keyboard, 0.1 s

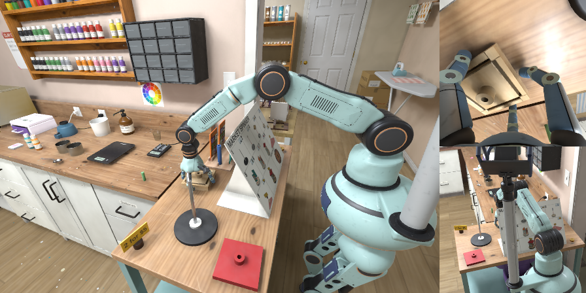R -136 579 703, 0 100 0, -96 0 -26, 106, tips 0 -82 146, 18 10 147, -70 40 146. Base. Camera 603, -2 49 87, 100 5 0

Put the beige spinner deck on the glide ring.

> x4 index -1 -1 0
